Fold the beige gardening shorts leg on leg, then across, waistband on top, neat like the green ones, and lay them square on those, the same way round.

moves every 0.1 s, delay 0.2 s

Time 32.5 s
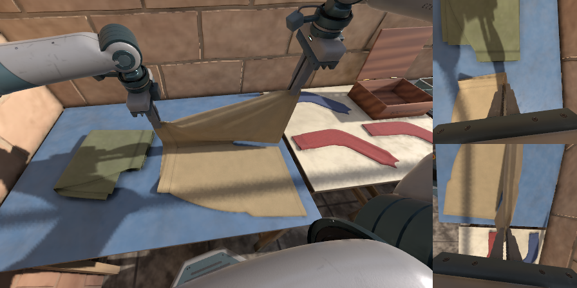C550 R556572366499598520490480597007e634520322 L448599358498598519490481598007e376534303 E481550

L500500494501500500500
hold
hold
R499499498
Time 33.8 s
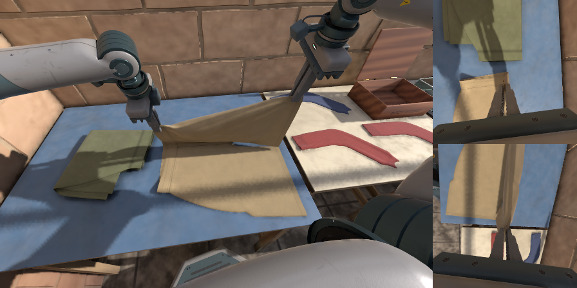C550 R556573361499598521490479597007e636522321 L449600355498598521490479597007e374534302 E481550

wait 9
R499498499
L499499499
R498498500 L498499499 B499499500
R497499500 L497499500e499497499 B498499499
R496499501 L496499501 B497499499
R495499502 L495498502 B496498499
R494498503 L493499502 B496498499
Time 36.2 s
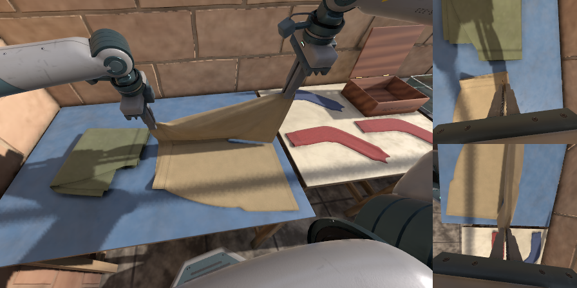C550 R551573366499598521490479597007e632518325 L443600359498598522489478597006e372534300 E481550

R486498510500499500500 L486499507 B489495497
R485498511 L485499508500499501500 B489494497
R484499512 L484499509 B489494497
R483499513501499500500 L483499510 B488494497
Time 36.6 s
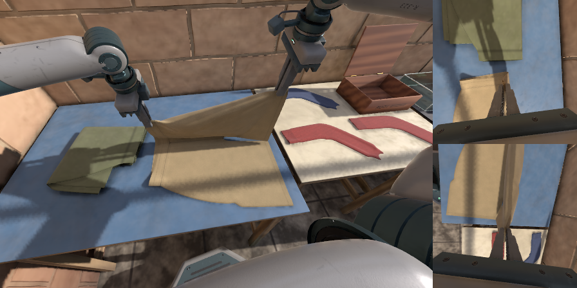C550 R547573369499598521489479597007e628516328 L439600362498598521488479597007e371534299 E481550

R482499513 L482499509501499500500 B487494497
R481498512501499500500e483492512 L481498509 B487494496
R481498512e481491512 L481498509501499500500 B487494496
R481498514500499500500 L481499511 B486493496
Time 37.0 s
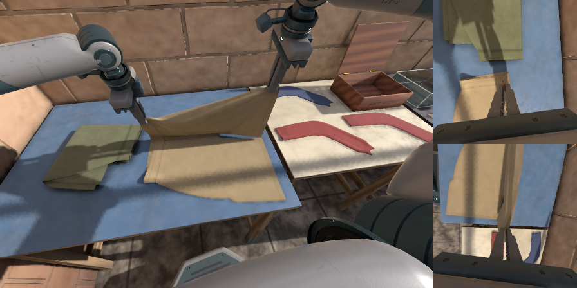C550 R541574374498598521488479597007e622514333 L434600365497598521488479597007e369535297 E481550

R480499515500499500500 L480499511500498500500 B486493496
R480499515 L480499511 B486493496
R479498515501499501500 L479499511 B485493496
R478498515501498500500 L478499511501499500500 B485492496
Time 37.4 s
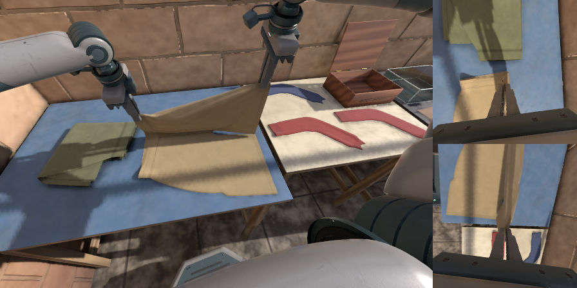C550 R534573379498598521487479597007e616511337 L427600369497598521487479597007e368535296 E481550

R478498514 L479498511 B485492496
R478498515 L479499511501499501500 B485493496
R478499515500499500500 L478500511e499499499 B485493496
R478499515 L477499511500498500500 B485492496
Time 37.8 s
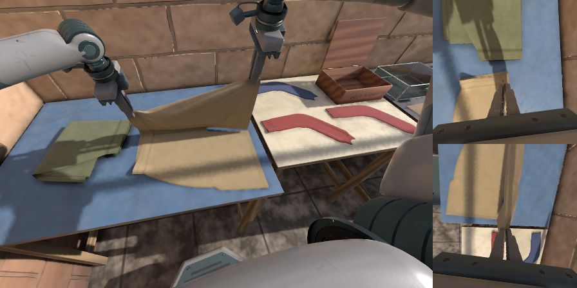C550 R528573384498598521485479597007e610510341 L421600373497598521485479597007e367536294 E481550

R478499515 L478498511 B484492496
R478499515501499501500e476496511 L478498511 B484493496
R478498515 L478499511501499501500 B485493496
R477498515501498500500 L477499511 B485492496
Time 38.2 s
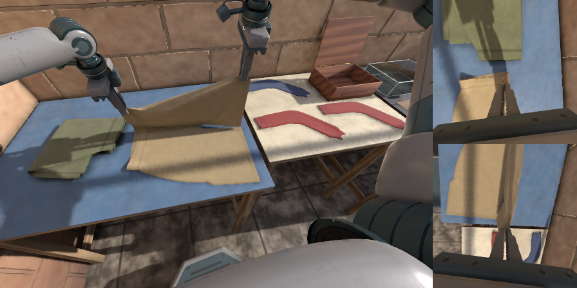C550 R521573390498598521484479597007e602509345 L414600377497598521484479596006e366536293 E481550

R478499515 L478500511501499500500 B485492496
R479499514 L479499511500498500500 B485493496
R479498514 L479498510 B485493496
R479498513501499500500 L479499509 B486493496
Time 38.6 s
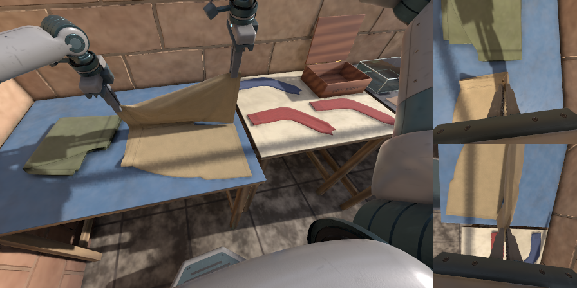C550 R512573396497598521483479596007e593508349 L405600382496598521483478596006e365537294 E481550

R479498513 L480499509 B486493496
R480499514 L480499510501499501500 B486493496
R480499513500499500500 L481499509 B487493496
R481498512 L482498509 B487494496
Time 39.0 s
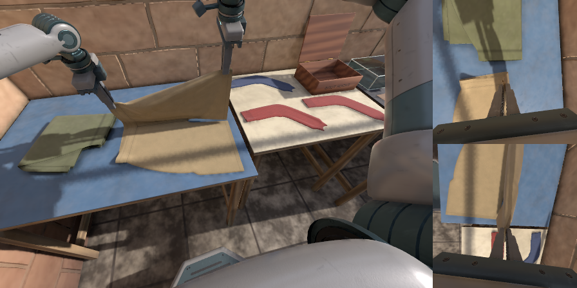C550 R505573401497598521482479596007e585508352 L398600385496598521481479596007e365537294 E481550

R482499512500499500500 L482499509500499500500 B487494497
R482499511501499500500 L482499508 B488494497
R483498510501499501500 L483498507 B489494497
R484499510501499501500 L484499507501499500500 B489495497
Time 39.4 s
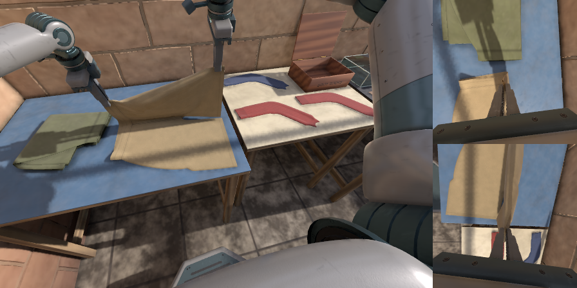C550 R499573405497598521481479596007e578508354 L393600389495598521481478596006e366538294 E481550

R485499509 L485499507 B490495497
R486499508501499500500e478500504 L486498506501499501500 B490495497
R487498508 L487499506500499501500 B491495498
R488498508500499500500 L488499505 B492496498
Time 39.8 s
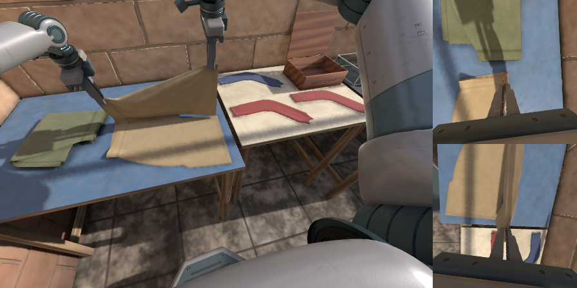C550 R492573410496598521480479596007e571509356 L386600392496598521480478595006e366539295 E481550

R489498507 L488499504500499500500 B492497498
R489499507 L489499504 B492497498
R490499505 L490498503 B494497498
R492498504 L492498503 B495497498
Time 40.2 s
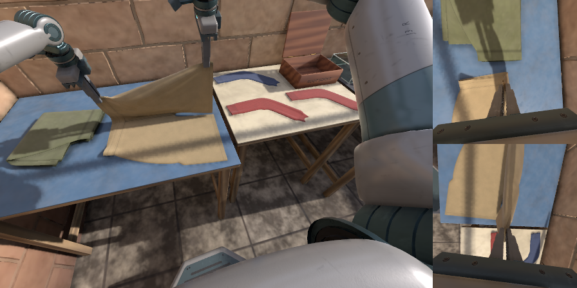C550 R488573413496598521479479595007e565509356 L382600394495598521479479595007e368539296 E481550

R493500504 L493499503 B495497499
R494499503501499500500 L494499502e505498504 B496498499
R496498502 L496498501 B497498499
R496498502 L496498501 B497499499
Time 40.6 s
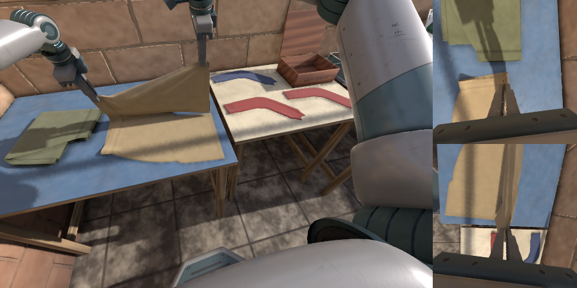C550 R485573415496598521479479595007e561509357 L379600396495598521478479595007e369539297 E481550

L497499500500499501500
R499499500 B499500500
L499499499
hold
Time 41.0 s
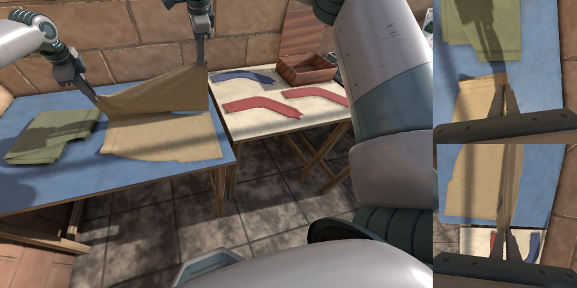C550 R483573416496598521478478595007e559509357 L377600396495598521478478595007e369538297 E481550

hold
hold
hold
hold
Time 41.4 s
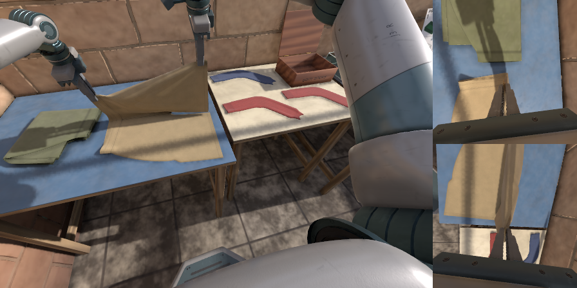C550 R483573416496598521478478595007e559509357 L377600396495598521478478595007e369538297 E481550

hold
hold
hold
hold
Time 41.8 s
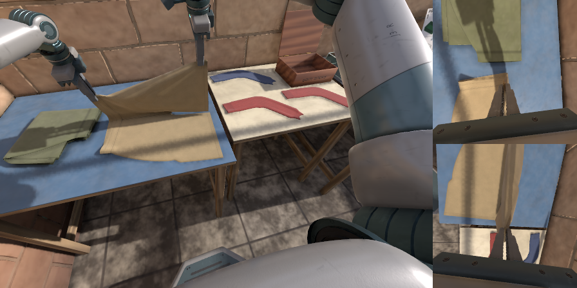C550 R483573416496598522478478595007e559509357 L377600396495598521478478595007e369538297 E481550

hold
R502498492 L503497495501500500500
R504497486501500501500 L505496491502501500500
R505499482 L505497488
R505501481502500501500 L504499488502500500500
R505505480503500501500 L504502488503500501500
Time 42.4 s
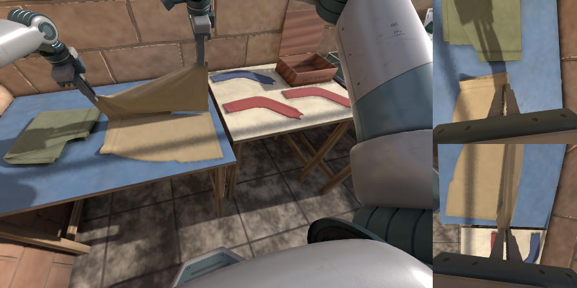C551 R484573413495597522478477595007e561509357 L378600395495597522478477595006e368538296 E481550

R505507478503500501500 L504504487503500501500
R507509475503500501500 L504505485504500501500
R507511471504500501500 L504505483504500501500
R507513470504500501500 L504507482505500501500
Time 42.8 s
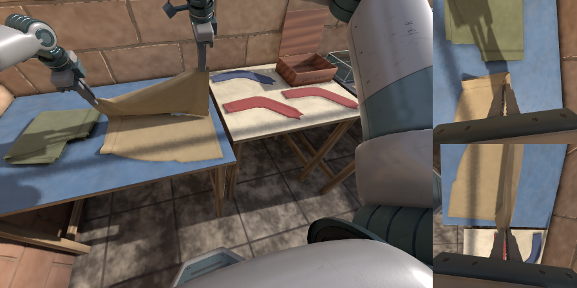C550 R485575407494597525478474594007e567508356 L379601391494597525479474594006e363539291 E481550

R507515469504500501500 L504508482505500501500
R507516470504500501500 L504509482505500500500
R507518470505500501500e512501498 L505510483504500500500
R507518471505500501500e510501498 L504510483504500501500
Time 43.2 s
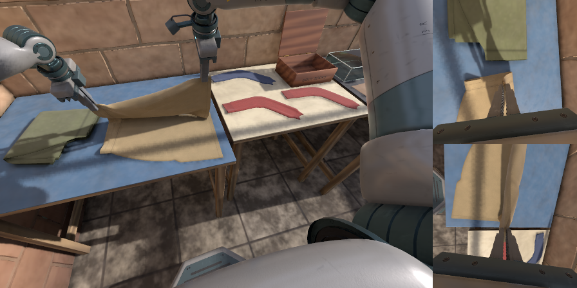C550 R487580397493595531479469593007e574508355 L380603386492595531479468592006e357540285 E481550

R507519472504500502500 L505510483505500501500
R507519473504500501500 L504510484505500501500
R507521473504500501500e502505501 L504511484505500501500e490506485
R506522474505500501500e502509503 L504512485505501501500
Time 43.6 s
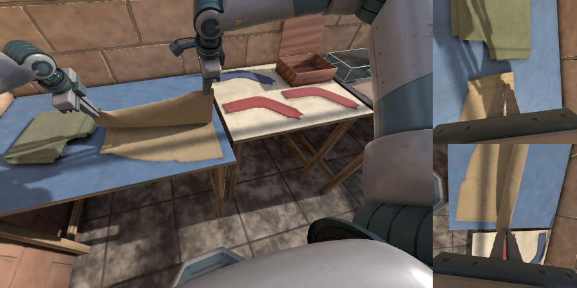C550 R489586388492593536479463590007e578508354 L382607380491593536479463590006e352543279 E481550

R506522475505500501500e501511504 L503513485505500501500
R506523476504500501500e500511504 L503512486505500501500
R506524478504500501500 L503512487504500501500
R505524479504500501500 L504513488504500501500
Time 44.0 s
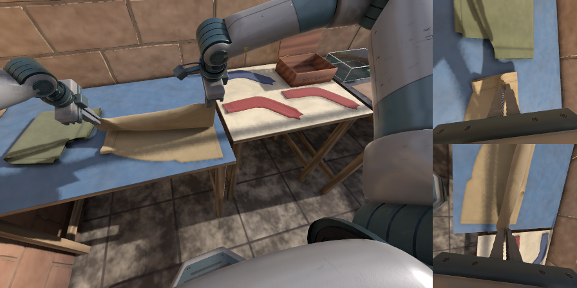C550 R491594379491590542480457588007e580511355 L383612375490590542480457588006e349545273 E481550

R505525479505500501500 L503513488505500501500
R505526480505500501500 L503514488505500501500
R504526481505500501500 L503513489505500501500
R504527482504500501500 L503514490505500501500
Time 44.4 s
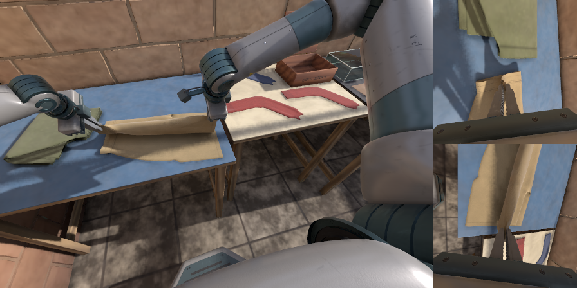C550 R493602373490588546480453586007e579515357 L383616372489588546480453586006e346548269 E481550

R504527483504500501500e489521508 L503514491505500501500
R505528485505500501500e489523508 L503514492505501501500
R504528486505500502500e487525507 L502515492505500501500
R504529487505500501500 L501515493505500501500
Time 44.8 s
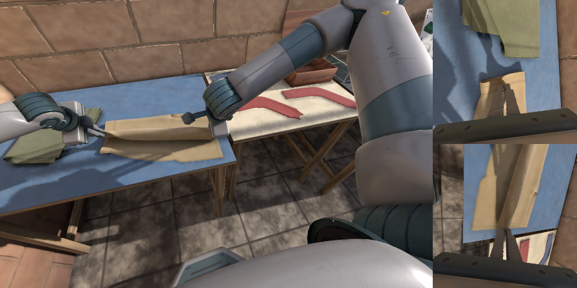C550 R494611368489586551481448583007e576522359 L384621369488585551481448583006e344552265 E481550

R503528489505500501500 L502514494505500501500
R503526491504500501500 L502512495504500501500
R502523493504500501500 L502511495504500501500
R502520494503500501500 L501510497
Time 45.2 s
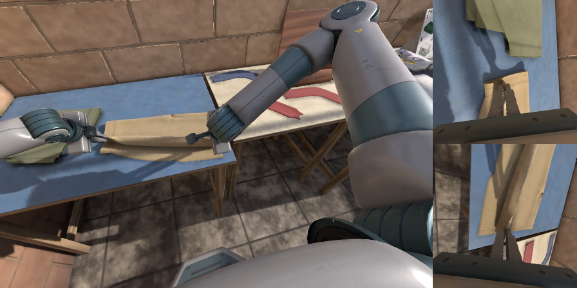C550 R495623363487582556482442580007e572530362 L385627366487582556482442580006e343556262 E481550

R502516496503500501500 L501508497503500501500
R501513497e495511502 L501506498
R501510498502500500500e495509502 L501504499502500500500
Re496506501
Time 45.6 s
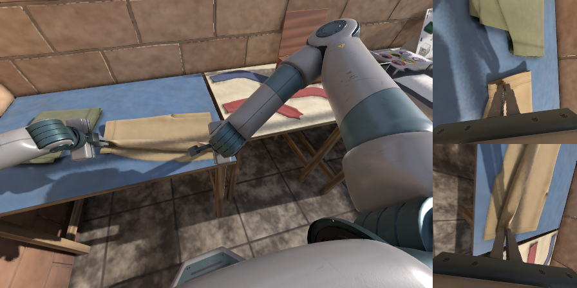C550 R495629361486580559483439578007e569539363 L385630365486579559482439577006e343560260 E481550

R501502499
hold
hold
hold
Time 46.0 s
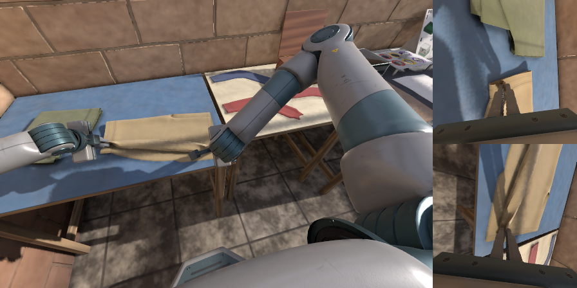C550 R496632361486579560482438577007e567541364 L385632365487579560482438577006e343561259 E481550

hold
L502499499
hold
L502499500
L502499500
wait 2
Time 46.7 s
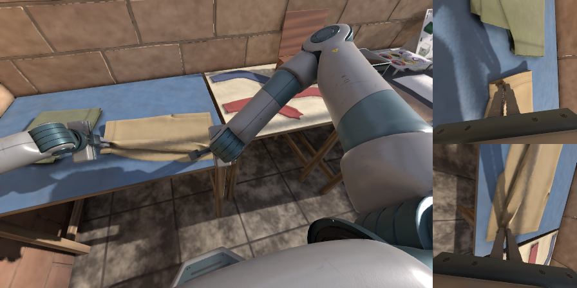C550 R496632361486579560482438577007e567542364 L385632365487579560482438577006e343561259 E481550

hold
R501498500 L500497500
R500497502499500500500 L498496501499500501500
R500493504498500500500 L498493503498500500500
R499489507497500500500 L499492504497500500500
R498483511497500500500 L499490505497500500500
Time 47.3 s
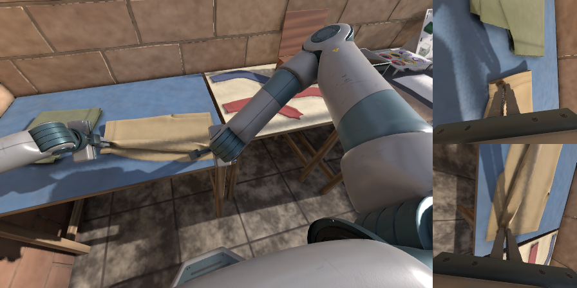C550 R496631361486579560482439577007e568541364 L385631366486579560482439577006e343561260 E481550

R498480513496500499500e510475496 L498488506497500500500
R497477517496500499500e510472495 L498486508496500499500
R497474520495500499500 L498485510495500499500
R496472523495500499500 L497483512494500499500
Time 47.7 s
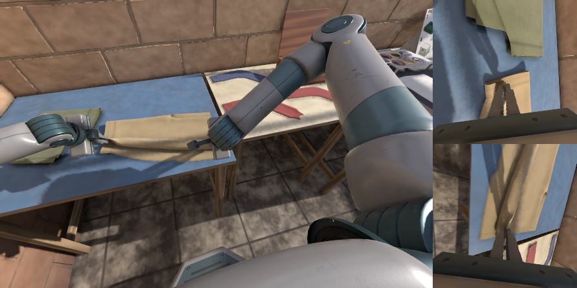C550 R495627365487581557482442579007e571536363 L384628367487581557482442579006e343558262 E481550

R496472524494500499500 L497483513494500499500
R496471525494500499500 L497483513495500499500
R496471525494500499500 L497483513495500499500
R495472524495500499500 L497483513495500499500e508486516
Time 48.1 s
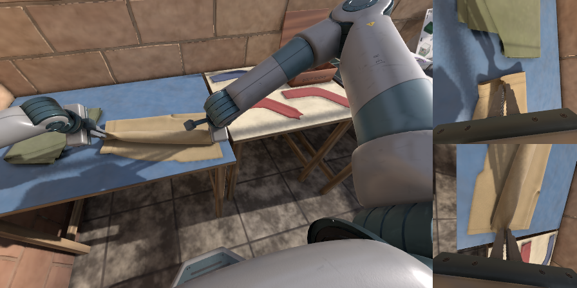C550 R493618372488585552481447583007e575526360 L383624371488585551482447583006e345554266 E481550

R495472525495500499500 L496483513494499499500
R495472525495500499500e500482495 L497484513494499499500
R495471526495500499500 L497484513495500499500
R495471526495500499500 L497484514495500499500
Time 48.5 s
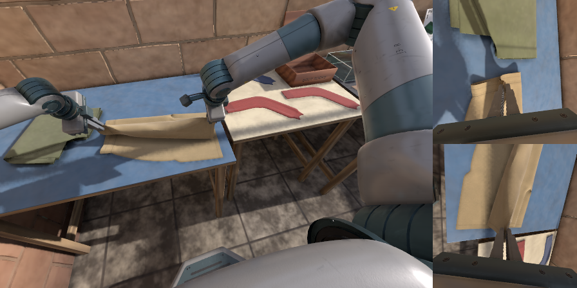C550 R492609381490588546481453586007e578519358 L382618376489588546481453586006e348549271 E481550

R495471526495500499500 L497483514495500499500
R494472527495500499500 L497483515494500499500
R494472527495500499500 L497483515494500499500
R494472527495500499500 L498483515495500499500
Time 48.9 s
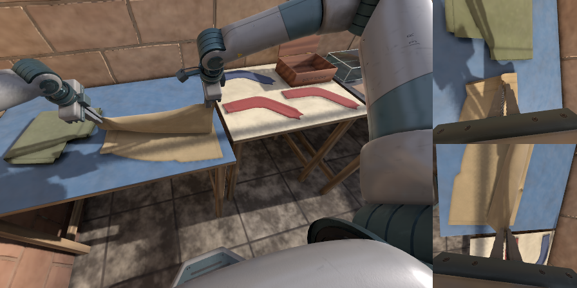C550 R490599390491591540480459589007e577514357 L381613381491591540480459589006e351546277 E481550

R494472527495500499500 L497484514495500499500
R494471527495500499500 L497484514495500499500
R494471527495500499500 L498483515495500499500
R494472527495500499500 L498483515495499499500
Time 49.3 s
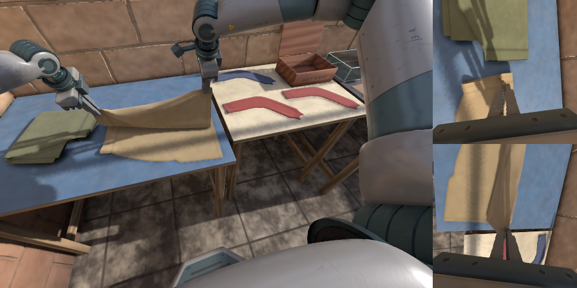C550 R487590400492594534479465592007e574511356 L379608386492594533480466592006e356543283 E481550

R494472527495500499500 L498484515495499499500
R493475526495500499500e471497502 L498486514495500499500
R494478524496500499500 L498488513495500500500
R494482521497500499500 L499490511496500500500
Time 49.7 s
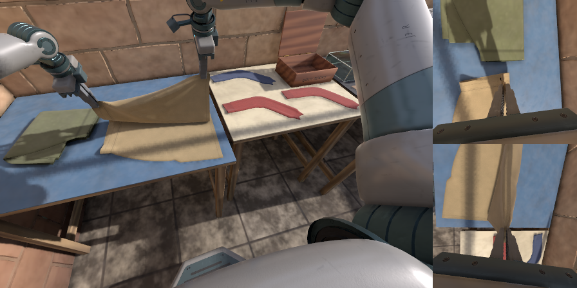C550 R485581410493596527479472594007e568510357 L379603392494596527479472594006e362540290 E481550

R496485518498500499500 L499492508497500500500
R497489514498500499500 L499493506498500500500
R498492510 L499495504
R499495506 L500496502499500500500
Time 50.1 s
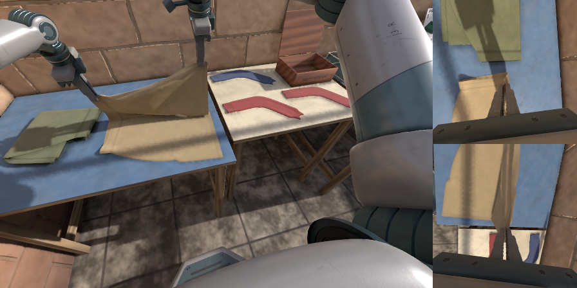C550 R483574418495597522479477595007e559509357 L378599396494597522479477595006e368538297 E481550

hold
hold
R501498499
R501498499500500500500
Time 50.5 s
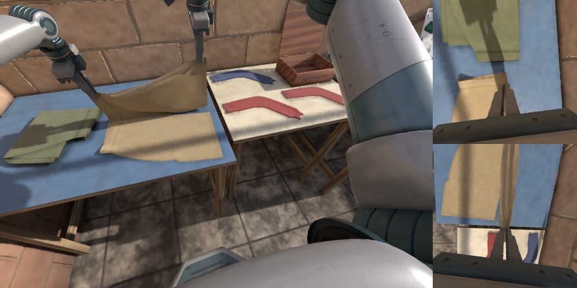C550 R482572420495598521478479595006e556509357 L378598397495598520479479595006e371537299 E481550

hold
hold
hold
hold
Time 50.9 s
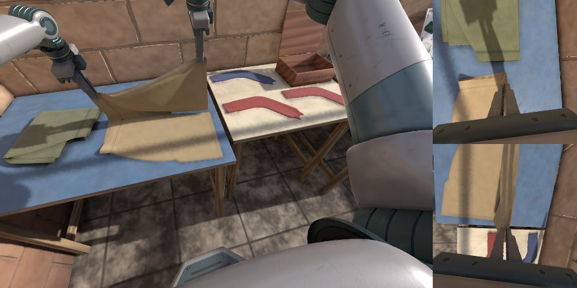C550 R482572421495598521478479595006e556509357 L378598398495598520479479595006e371537299 E481550

hold
R502499499 L500499498
hold
hold
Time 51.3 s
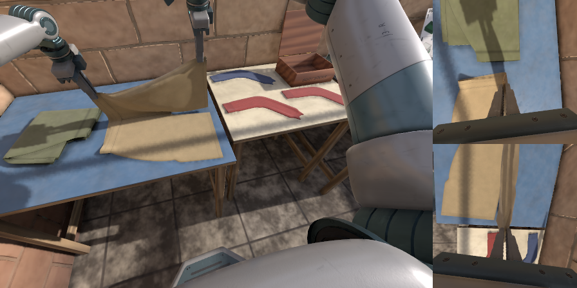C550 R482572421495598521478479595006e556509357 L378598398495598520479479595006e371537299 E481550

hold
hold
hold
hold
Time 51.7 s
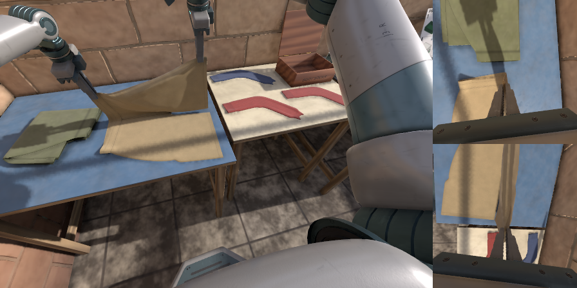C550 R482572421495598521478479595007e556509357 L377598397495598520479479595006e371537298 E481550

hold
hold
hold
hold
